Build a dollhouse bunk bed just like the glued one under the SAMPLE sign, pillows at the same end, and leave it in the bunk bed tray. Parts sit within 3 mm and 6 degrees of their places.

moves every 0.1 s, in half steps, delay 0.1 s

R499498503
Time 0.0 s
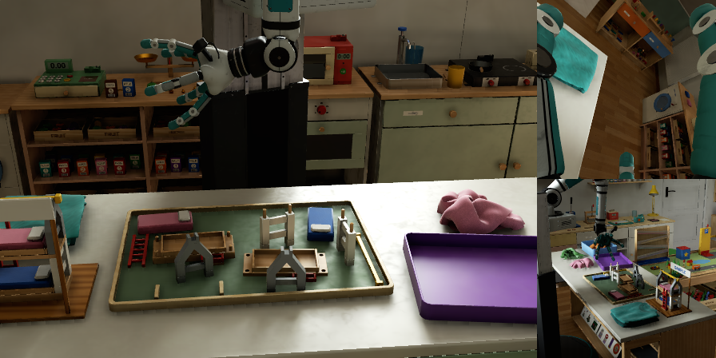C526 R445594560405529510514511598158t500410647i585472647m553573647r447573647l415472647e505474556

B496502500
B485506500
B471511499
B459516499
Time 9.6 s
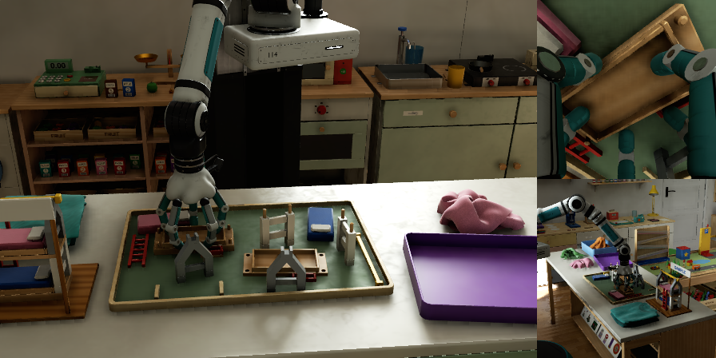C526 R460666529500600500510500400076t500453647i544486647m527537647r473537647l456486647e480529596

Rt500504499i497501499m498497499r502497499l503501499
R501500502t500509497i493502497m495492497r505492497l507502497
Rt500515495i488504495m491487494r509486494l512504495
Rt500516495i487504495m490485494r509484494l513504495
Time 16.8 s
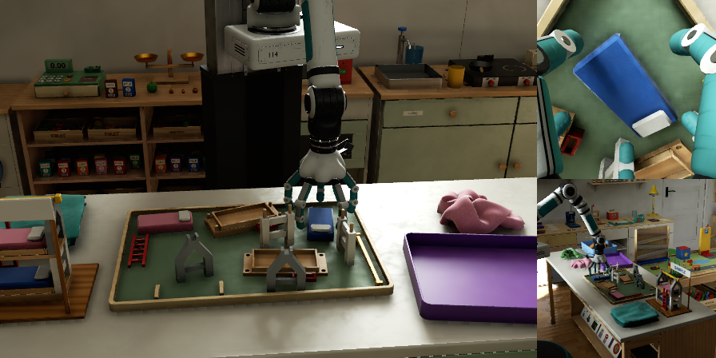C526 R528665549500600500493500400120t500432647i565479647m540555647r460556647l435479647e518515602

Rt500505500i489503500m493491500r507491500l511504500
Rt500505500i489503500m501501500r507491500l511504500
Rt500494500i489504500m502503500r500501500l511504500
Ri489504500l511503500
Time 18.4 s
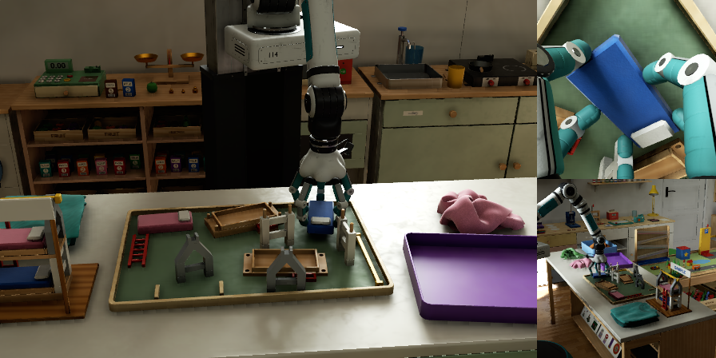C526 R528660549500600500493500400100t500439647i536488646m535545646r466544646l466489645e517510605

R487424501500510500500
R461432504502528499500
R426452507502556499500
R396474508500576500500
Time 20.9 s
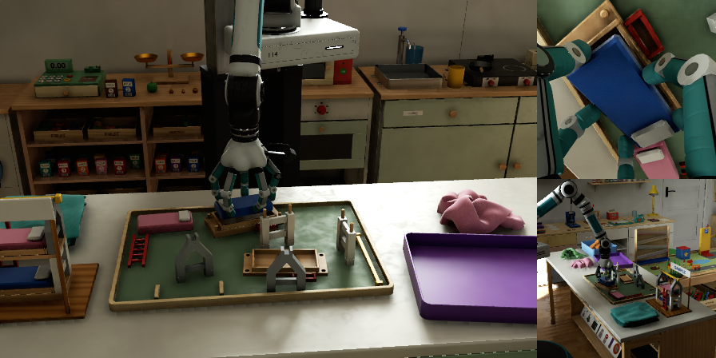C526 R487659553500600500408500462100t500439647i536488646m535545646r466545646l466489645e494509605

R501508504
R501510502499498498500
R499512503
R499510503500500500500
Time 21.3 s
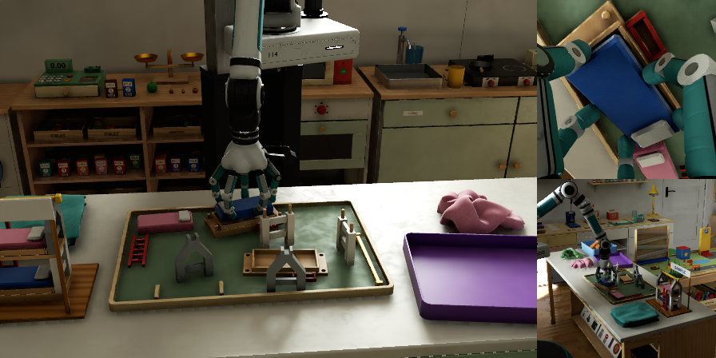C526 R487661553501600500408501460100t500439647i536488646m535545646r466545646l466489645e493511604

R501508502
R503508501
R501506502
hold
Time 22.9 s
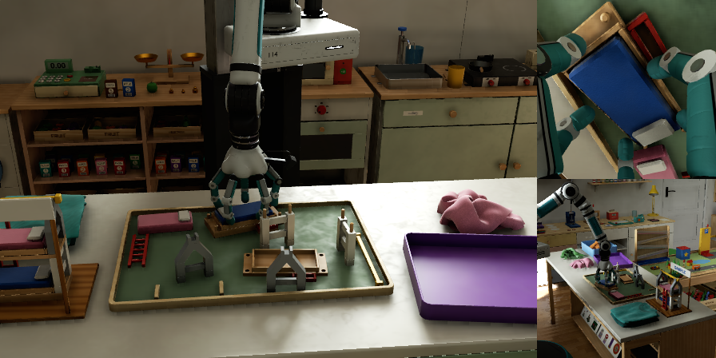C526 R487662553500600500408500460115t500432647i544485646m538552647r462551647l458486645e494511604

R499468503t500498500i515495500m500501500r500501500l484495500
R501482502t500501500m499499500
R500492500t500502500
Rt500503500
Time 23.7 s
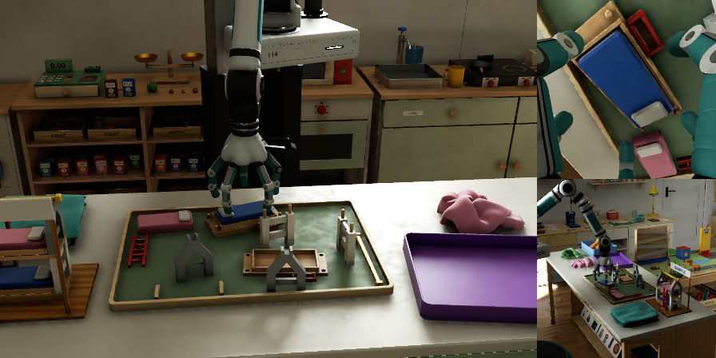C526 R487655553500600501408500460120t500432647i564479646m540555646r460555647l437480646e494507607

R503438490490512502500t500510500i490503500m494492500r506492500l510503500
R505426481483524500500t500507500i489504500m493491500r506491500l511503500
R510440464471544498500t500505500i489504500m493491500r507491500l511504500
R515464449466560496500t500504500i489504500m493490500r507490500l511504500
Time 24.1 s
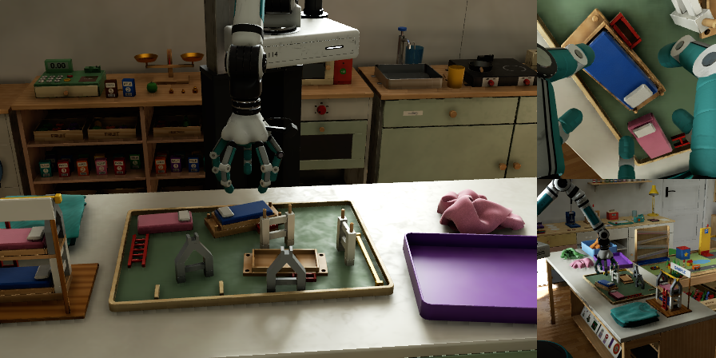C526 R488641548499599488402496479094t500444647i551484646m532544646r468544647l450484646e496498616

R517484438480570486500t500507500i495501500m497495500r506492500l505502500
R515496434499570475500t500509500i495501500m497496500r503496500l504501500
R508506439522562463500t500505500i497501500m498497500r502497500
R506510448539548452500t500505500m498497500
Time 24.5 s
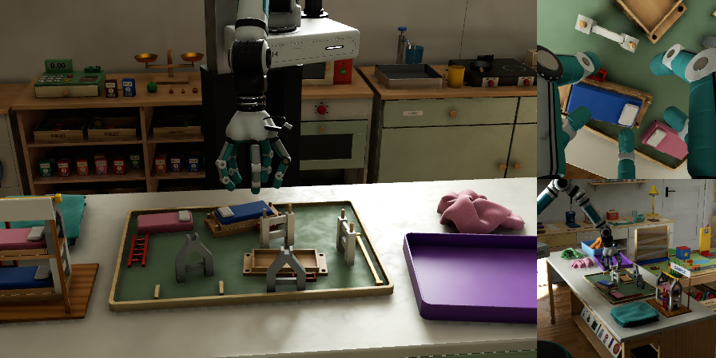C526 R492640534507599486405511529078t500452647i544486647m528538647r473537647l457486646e495503611

R505512457547536450500t500503499i496502499m497496499r504495499l505502499
R503512464548528453500t500502500i499500500m499499500r500499500l501500500
R502514478536520465500t500501500
R503520490520512479500
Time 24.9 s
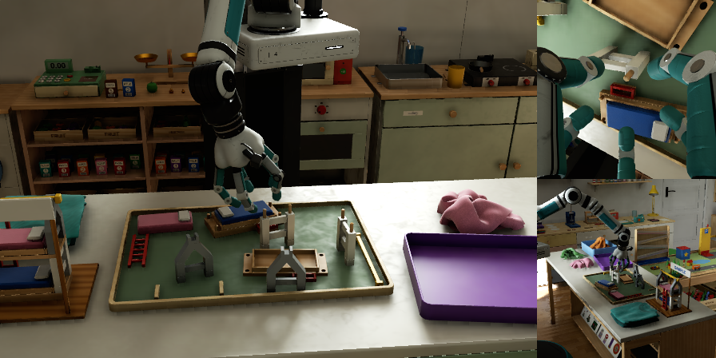C526 R494643527537592513420525555072t500455647i542486646m526535646r474535647l459486646e487522598

R502514499509504490500
R501506502r500501500
hold
hold
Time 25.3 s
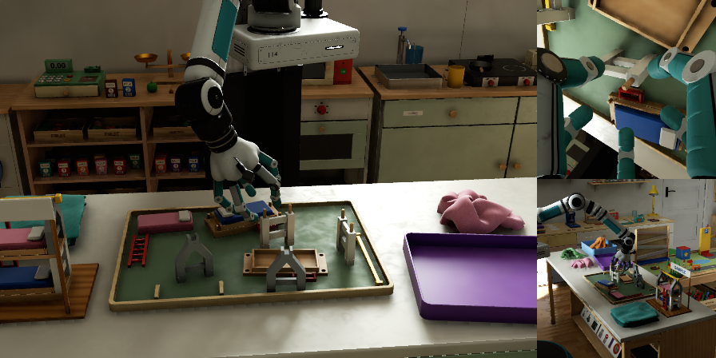C526 R494645527542590516422526557073t500455647i542486647m526536646r474536647l458486646e485527596

R508514505t500501500r501499500
R516532507t500504500i496501500m498497500r503496500l503501500
R521544509t500508500i493502500m496494500r505493500l507502500
R523544508499500503500t500510500i490503500m494492500r506492500l510503500
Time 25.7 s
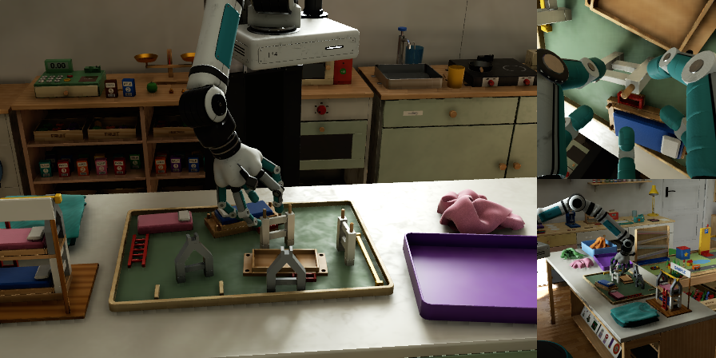C526 R496651527541590516422526557066t500459647i539487647m524533647r476533647l461487646e486530594

R521538509t500511500i489504500m493491500r506491500l511504500
R514526508t500511500i489504500m493490500r507491500l511504500
R507514506t500511500i489504500m493490500r507490500l511504500
Rt500511500i489504500m493490500r507490500l511504500
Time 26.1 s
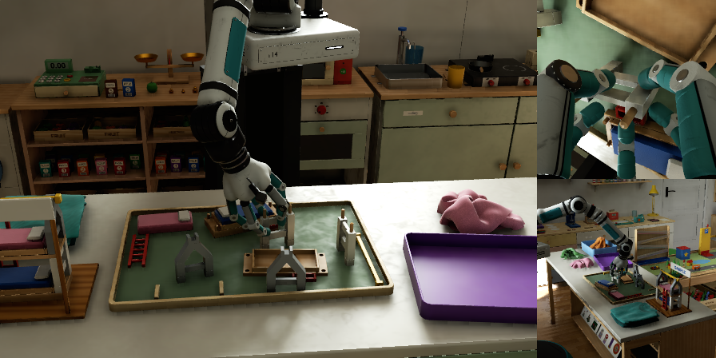C526 R499658529541590516422525557039t500473647i526491647m517523647r484522647l474491647e488532593

Rt500511500i488504500m493490500r507490500l511504500
Rt500509500i498501499m494491499r504495499l509503500
Rt500501498i496503496m498495496r502497497l503501497
Rt500502496i492505494m497492494r503495495l506500495
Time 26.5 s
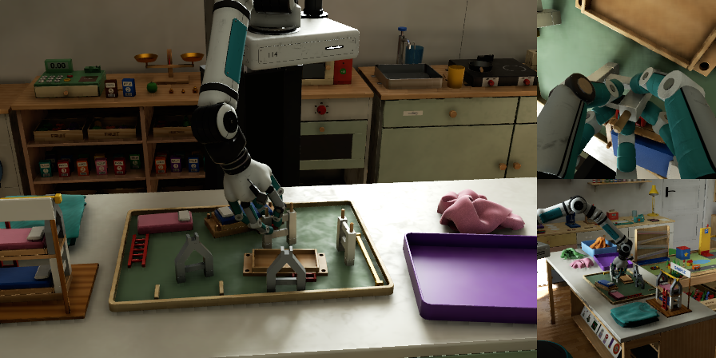C526 R500658529541590515422525557021t500482647i521491647m510518648r490514646l482496647e488532593

Rt500504495i488507493m497491493r505494494l507500494
Ri490506495m499492496r504495496l506499497
Rt500506498i490507495m500491497r503496498l506498498
Rm502491497
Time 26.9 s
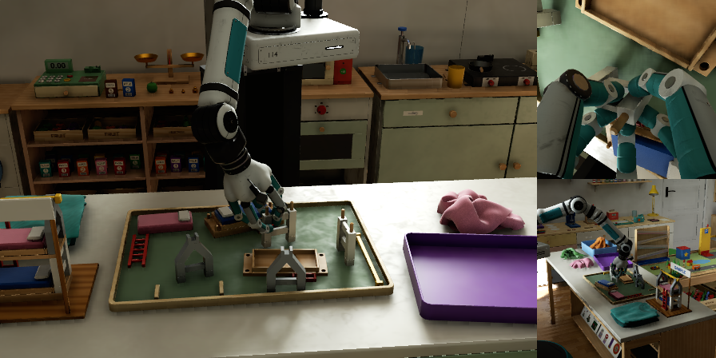C526 R500658529541590515422525557015t500483644i518491645m507517644r494509641l485497644e488532593

hold
Rm502490497l505497498
Rt500505497m503490497
R501494502i490508494r501497498
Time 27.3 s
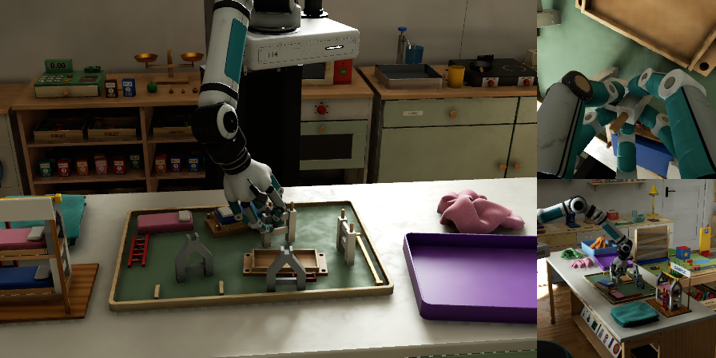C526 R500658529540590515422525557014t500483645i518491646m507516645r494509642l485497644e488532593

R499478503500502500500l505496498
R494460507499510498500
R474450521500536496500i491509495m504490498
R451450534500566494500
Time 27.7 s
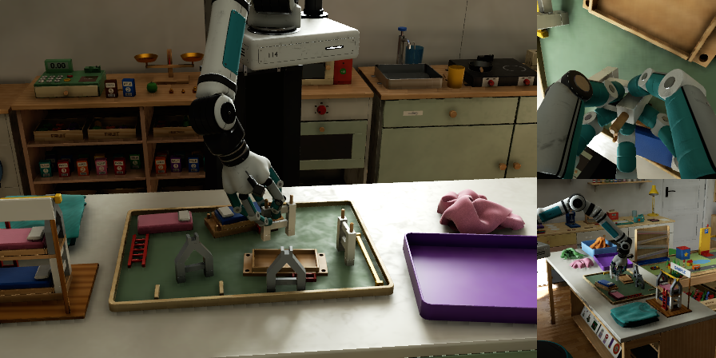C526 R497651530543590510430526566014t500483645i518491646m507516645r494508642l485497644e486525597

R438460545500586494500r502497498l504495499
R435472549500594494500
R435478549503596497500
R435478549504594500500
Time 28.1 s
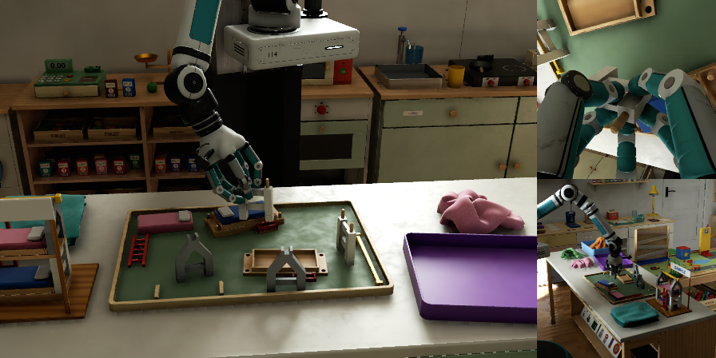C526 R484645539544588480487528595014t500483645i519491646m508516645r494508642l485496644e478509610

R437478548503590503500
R441484547504586505500t500506497m504490497r502496497l504494499
R452504538504570505500
R463526527504550505500
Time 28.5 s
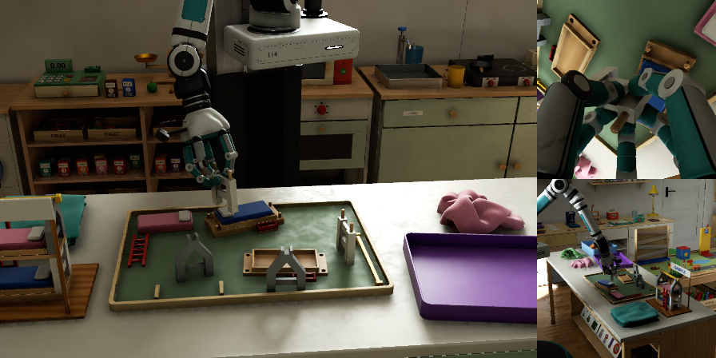C526 R470642547523589461545526586014t500483645i519491646m508516645r494508641l485496644e478499619

R480534514501526504500
R493530505501508502500
R501516502
hold
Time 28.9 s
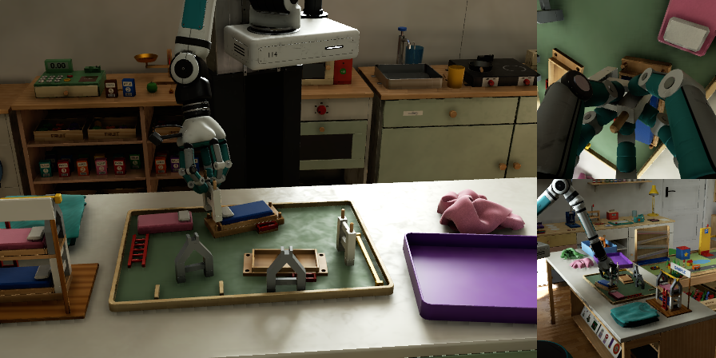C526 R467648549517590460554525580014t500483645i519491646m508516645r494508641l485496644e477501617

Ri491510494
R501498502
hold
R501498502498502501500
R501500504499504503500
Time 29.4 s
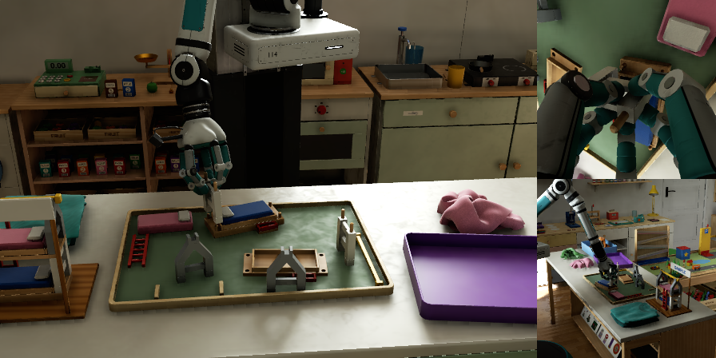C526 R467649549517590460554526580014t500483645i519491646m508516645r494508641l485496644e477502617

R501504508499506503500
R501508508498506505500
R501508508498506505500
R501506508499506503500
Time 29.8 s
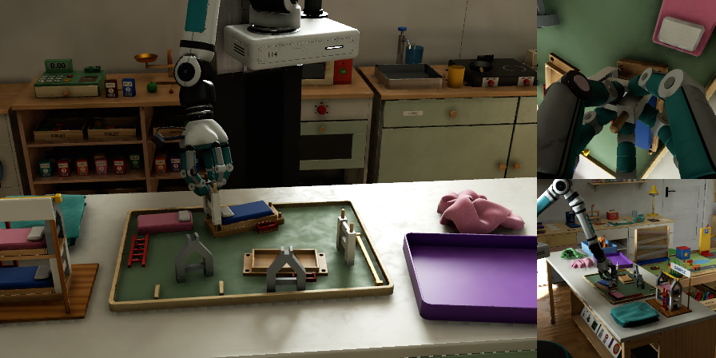C526 R468650550513590458557528578014t500483645i519491646m508516645r494508641l485496644e477502617

R500508506
R500510504
R499510503
R501510502
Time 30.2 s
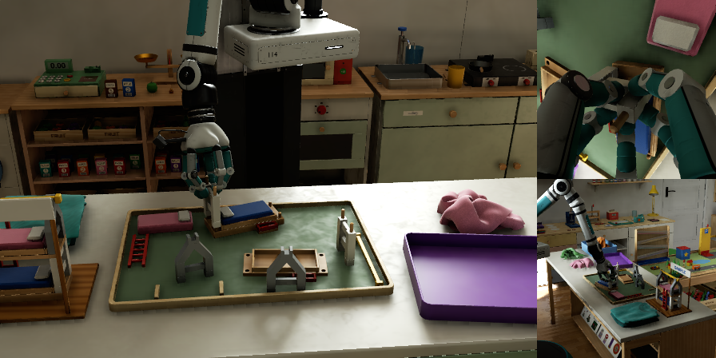C526 R467653550511590458558528576014t500483645i519491646m508516645r494508641l485496644e477503615

R501510502
R501510502i491511494
hold
R501502502
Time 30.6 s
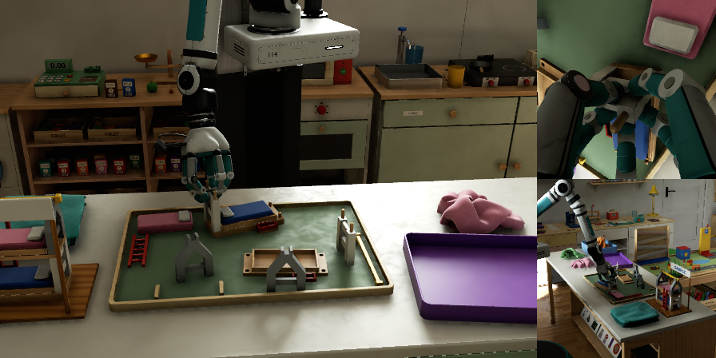C526 R468655550511590458558528576014t500483645i519491646m508516645r494508641l485496644e477505614

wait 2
R501500502t500505498i493508496m503492498r501497499l502497500
R501498502t500502500i498503499m501497500r500499500l501499500
Rt500499500i501500500m501500500r500501500l499500500
Rm501500500
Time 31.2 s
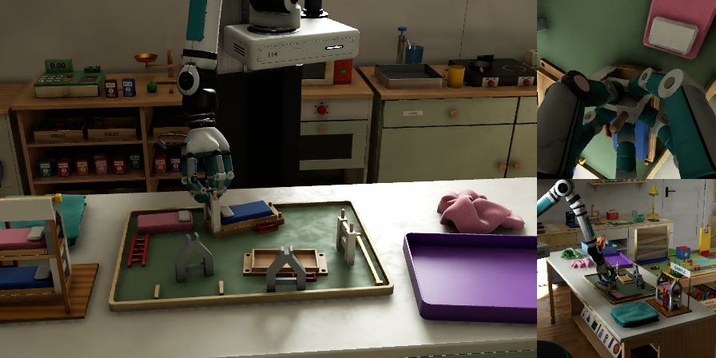C526 R468655551511590458558529576015t500482646i519490646m507516645r494508642l484496644e477505614

Ri501500500m501501500r499501500l499499500
Rt500499500m502501500r499501500
Rt500497500i503500500m503503500r498502500l497498500
R500496500t500492500i508500500m507506501r494508502l491495501
R500484500t500487501i513499500m512510501r490513504l485493502
R499468503t500487501i513499500m511510501r489516504l485494502
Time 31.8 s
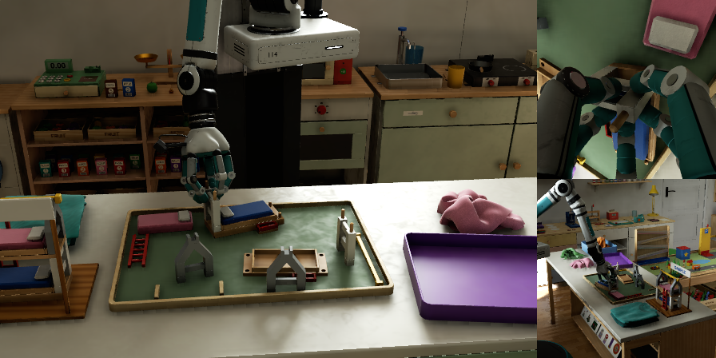C526 R468654550511590458558528576027t500476645i525490646m512521646r490513642l479494645e477504615

R501448502t500488501i511498500m509509501r489515503l487495501
R504434500499498498500t500489501i510497501m507509501r491514502l488496501
R522430491500484500500t500491500i508497500m506507500r493511501l491497500
R544438481501468502500t500494500m504505500r495507500l494498500
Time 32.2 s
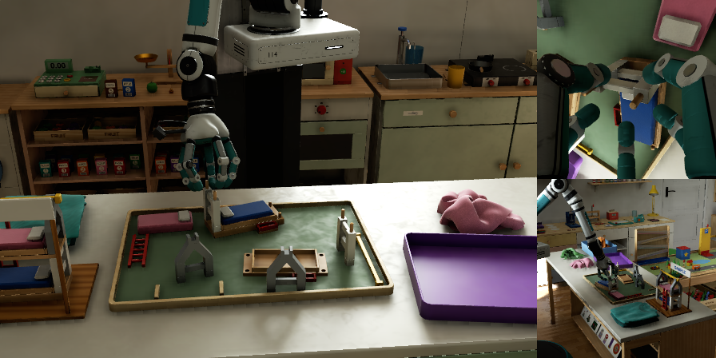C526 R468643550513590458557529577063t500460647i538487647m523532647r478531646l462487646e481496622

R572462465501448504500l497499500
R593486453504432505500i501500500
R603498449505422507500
R605500449504420509500
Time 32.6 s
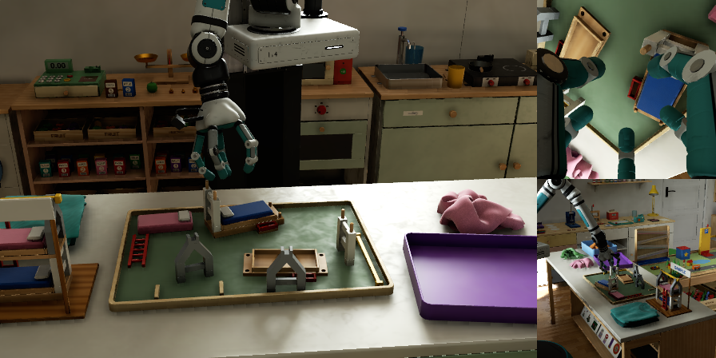C526 R485637542525591467520528594072t500456647i542486646m526536647r474536646l458486646e487497618

R605500449505420513500
R607500450505420518500
R607498450504420522500
R607498450503422525500
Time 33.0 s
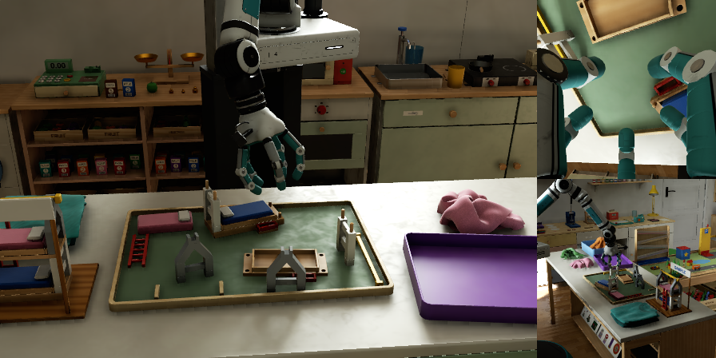C526 R508637532528595488460523589073t500456647i542486647m526536647r474536646l458486646e499505609

R607500450503426529500
R606502452500430534500
R589514459499442530500
R568528469499458524500
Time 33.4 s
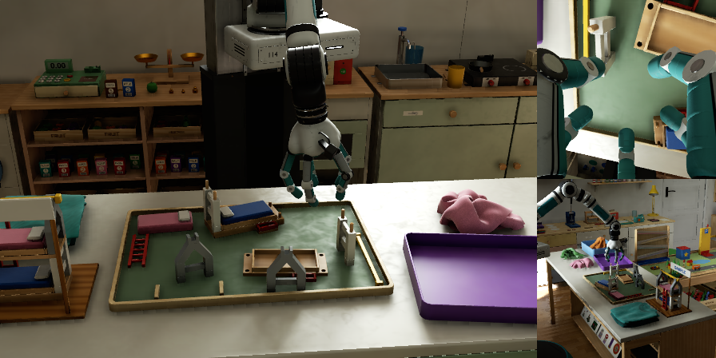C526 R531638521508600500417507555073t500456647i542486647m526536647r474536646l458486646e515515601

R535534484499478513500
R511530496
R498516501497498499500
hold
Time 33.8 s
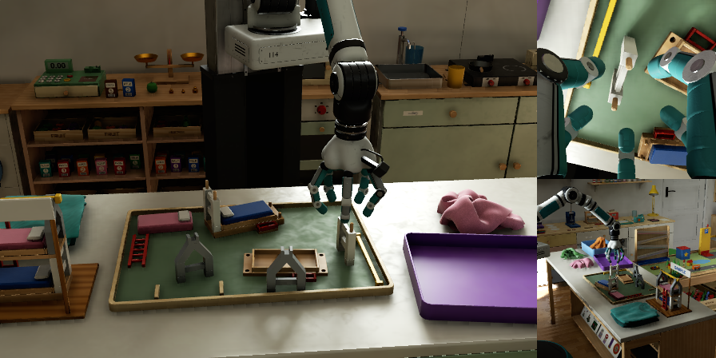C526 R537645518499600500409499542073t500456647i542486647m526536647r474536646l458486646e520521599

R499498503500500500500
hold
hold
hold
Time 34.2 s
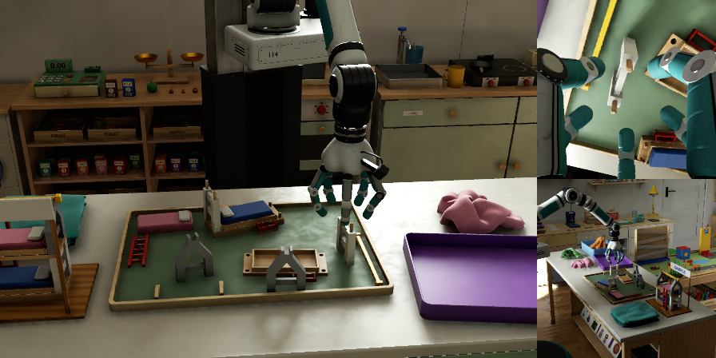C526 R537645518499600500409499542073t500456647i542486647m526536647r474536646l458486646e520521599

hold
R498498501
R496498501
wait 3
R498512501t500504500i497501500m498497500r502498500l503501500
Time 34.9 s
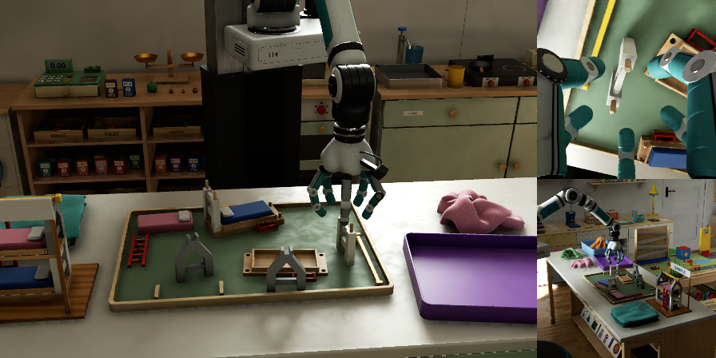C526 R537645518500600500409499542073t500456647i542486647m526536647r474536646l458486646e519521599

R498526501t500507500i494502500m496494500r504495500l506502500
R499536503t500510500i491503500m494492500r506492500l509503500
R500538500t500511500i489504500m494491500r506491500l510504500
R499534503t500511500i489504500m493491500r507491500l511504500
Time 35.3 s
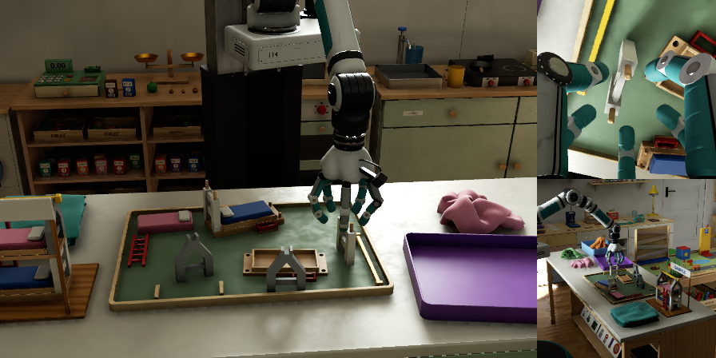C526 R537651518499600500409499542057t500464647i536488647m521530647r478530646l465488646e520526596

R499524503t500511500i489504500m493490500r507491500l511504500
Rt500511500i489504500m493490500r507491500l511504500
R498502501t500506500i490503500m496494500r506491500l510503500
Rt500506500i494502500m497495500r503495500l505502500
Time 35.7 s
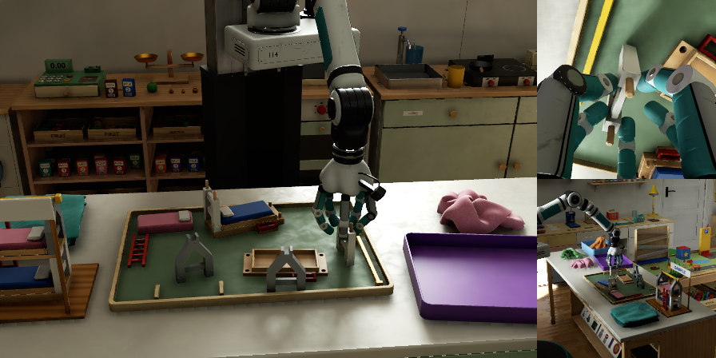C526 R537656518499600500409499542031t500478647i523493647m514519647r486521647l477493647e520528595

Rt500500499i495501499m498497499r503495499
Rt500505497i495500497m497496497r501496497l505502497
Rt500508496i490501495m495493495r504492495l509503495
Rt500510495i488501493m494491494r504491494l513505493
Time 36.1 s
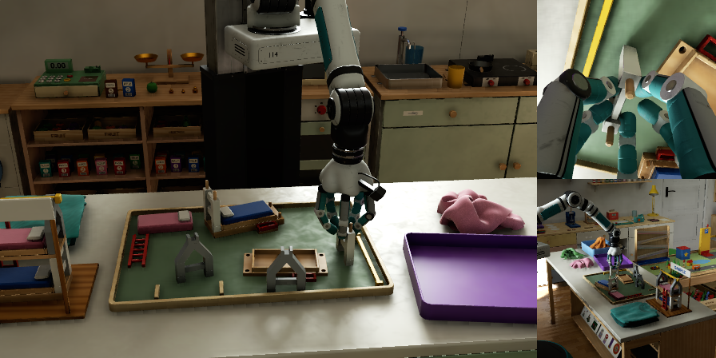C526 R537656518500600500409499542024t500479647i520495647m511515646r489517646l480493647e520528595

Ri490499495m495494496r502493497l511504494
Rt500508496i494496498l509505495
Ri496495500r498497500
hold
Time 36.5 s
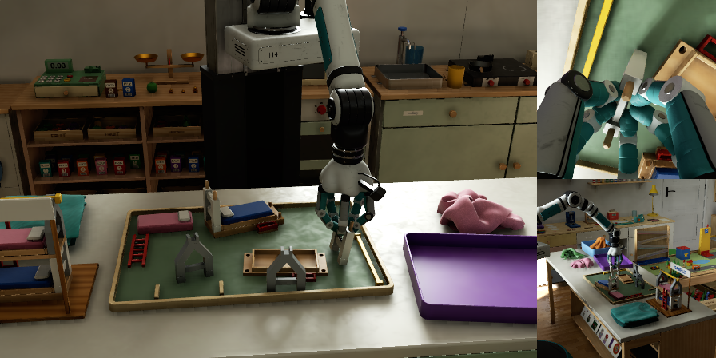C526 R537656518499600500409499542013t500483645i514499643m506509642r494513643l485493645e520528595

Rr497496500l508506495
hold
R499494503
R493482509t500508496i496494499l508507495
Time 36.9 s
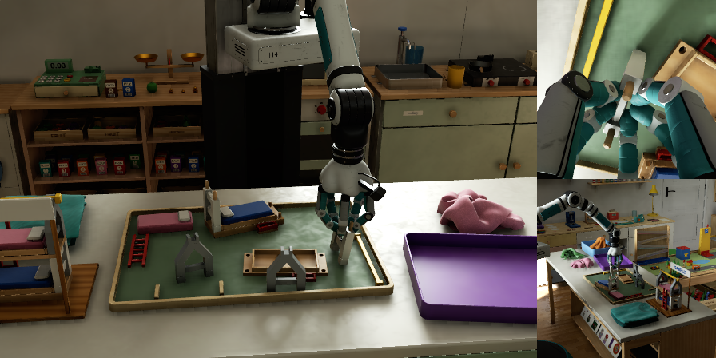C526 R537656518499600500409499542013t500483645i514499644m506509642r493513643l484494645e520528595

R485470521500498500500
R461468548500494500500
R438474573500490500500i496492499r496495499l509507494
R423476590500488500500
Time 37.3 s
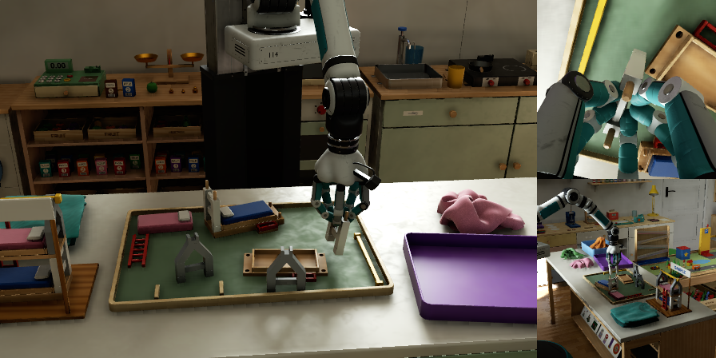C526 R531651525499600500408499539013t500483645i514499644m506509642r493513643l484494645e516517601

R419476596500486500500
R418478598502486499500
R419478596502486499500
R425478589500488500500r495495500l510508494
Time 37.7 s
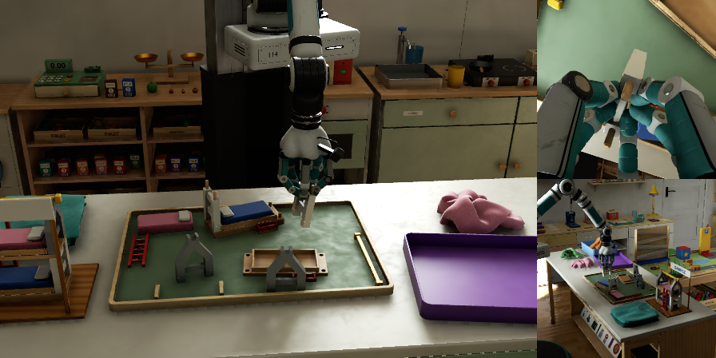C526 R514646545500600500405500530012t500483645i514498643m506509642r493513643l484494645e507502611

R436484578501490502500
R459502550503494501500
R483520522503496501500
R494518507
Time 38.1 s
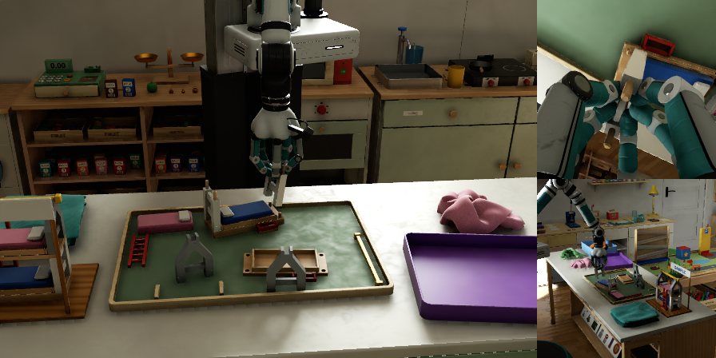C526 R502645559500600500403500524013t500483645i514498643m506509642r493513644l485494645e503498615

hold
hold
hold
R500500500499500498500
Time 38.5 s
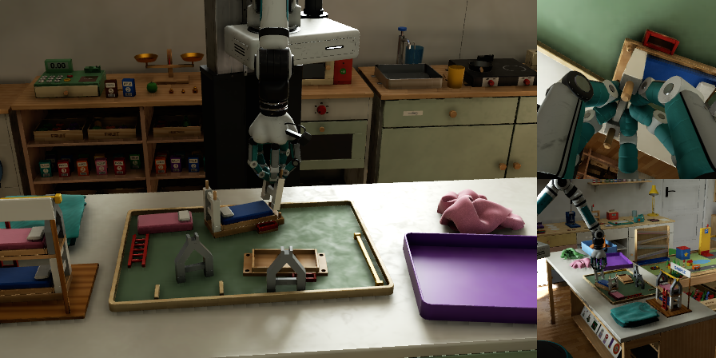C526 R502647559500600500403500523013t500483645i514498643m506509642r493513644l485494645e502499615

R500504500505500492500t500509495i497493500l509509493
R497506499511502483500
R497508499511502479500
R497506499509502479500
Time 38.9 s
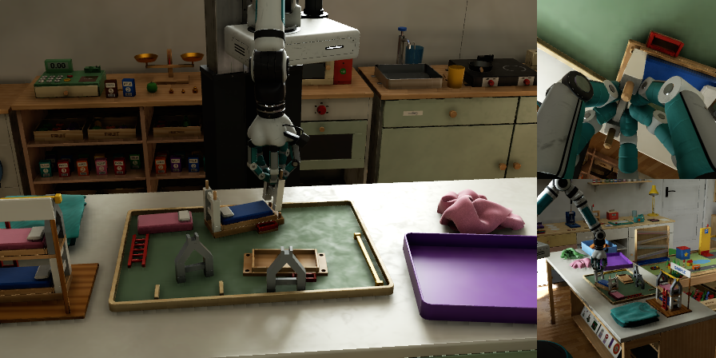C526 R502648559508600505403506524012t500483645i514498644m506509642r493513644l485494645e499501612

R498508501
R499510503
R501510502
R501510502
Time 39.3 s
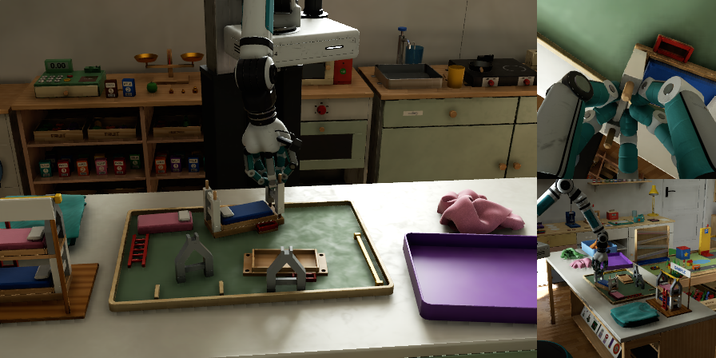C526 R502650559515599508404512525012t500483645i514498644m506509642r493513644l485494645e497504610

R499510503
R499510503
R500508500
hold
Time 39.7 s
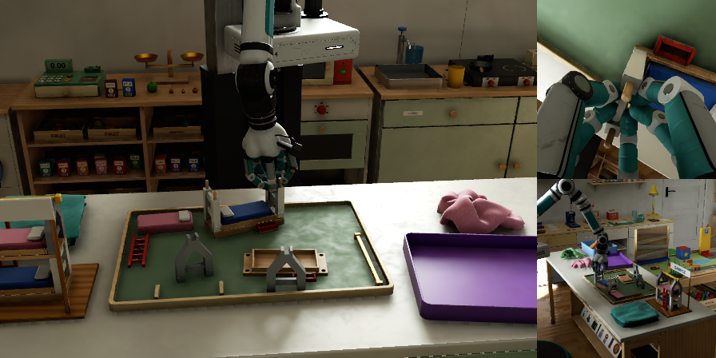C526 R502652559515599508404512525012t500483645i514498644m506509642r493513644l485494645e497505609

R501498502
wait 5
Rt500508496i498495500r497496499l509507494
Rt500504498i499497500m499499500r498498500l504504497
Rt500499500i500499500m500501500r499500500l499500500
Ri500499500r499500500
